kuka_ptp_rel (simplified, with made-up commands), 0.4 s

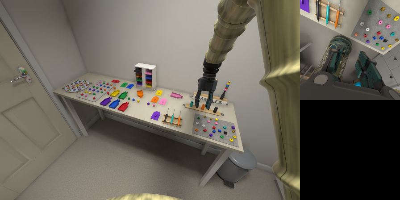R joints 144 -11 -10 100 17 -68 -9, 684 -211 1022, -35 4 -93, -8 -100 -1, 46. Torso joints 594. Camera 136 12 1455, 78 11 -62, 14 -99 0

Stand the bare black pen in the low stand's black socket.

PTP_REL {A1 -8.42, A2 0.59, A3 6.87, A4 -9.35, A5 -1.71, A6 -6.95, A7 10.44}
GRIP(45.0)
